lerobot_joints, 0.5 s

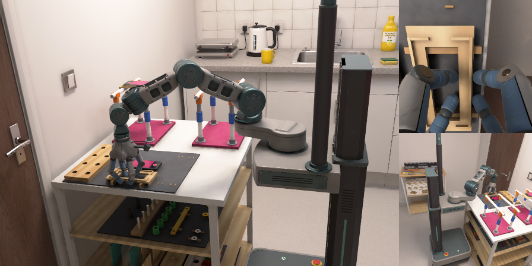R joints 16 -47 53 68 0 59 -14, 643 208 835, 0 0 -100, 70 71 0, 38, tips 0 -28 157, 29 0 157, 0 29 157, -29 0 157. Torso joints 574. Base. Camera -64 1465 1578, 28 -88 -38, -96 -29 -6
{"j1.pos": 16.3, "j2.pos": -47.4, "j3.pos": 53.1, "j4.pos": 68.3, "j5.pos": 0.3, "j6.pos": 58.7, "j7.pos": -14.5, "grip.pos": 24, "thumb_x.pos": 0.0, "thumb_y.pos": -28.1, "thumb_z.pos": 157.5, "index_x.pos": 29.0, "index_y.pos": 0.0, "index_z.pos": 157.4, "middle_x.pos": 0.0, "middle_y.pos": 29.0, "middle_z.pos": 157.4, "ring_x.pos": -28.7, "ring_y.pos": 0.0, "ring_z.pos": 157.4, "t1.pos": 574.2, "forward.pos": 0.0, "left.pos": 0.0, "turn_left.pos": 0.0}

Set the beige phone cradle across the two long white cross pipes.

{"j1.pos": 16.3, "j2.pos": -47.5, "j3.pos": 53.3, "j4.pos": 68.5, "j5.pos": 0.3, "j6.pos": 58.3, "j7.pos": -14.4, "grip.pos": 8, "thumb_x.pos": 0.0, "thumb_y.pos": -5.1, "thumb_z.pos": 146.1, "index_x.pos": -4.5, "index_y.pos": 0.0, "index_z.pos": 139.0, "middle_x.pos": 0.0, "middle_y.pos": -4.5, "middle_z.pos": 139.1, "ring_x.pos": 5.1, "ring_y.pos": 0.0, "ring_z.pos": 139.0, "t1.pos": 574.2, "forward.pos": 0.0, "left.pos": 0.0, "turn_left.pos": 0.0}
